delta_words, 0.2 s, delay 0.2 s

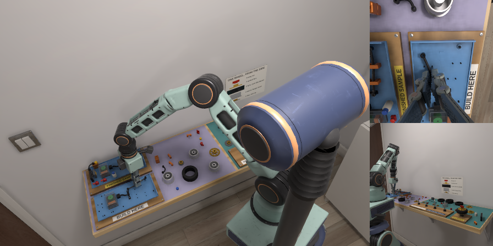R -314 948 636, -8 100 -6, 61 0 -79, 4. Base. Camera 1005, -8 70 71, 99 11 0

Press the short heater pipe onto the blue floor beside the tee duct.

R left 5 down 4 near 1 tipaway 0 close 4
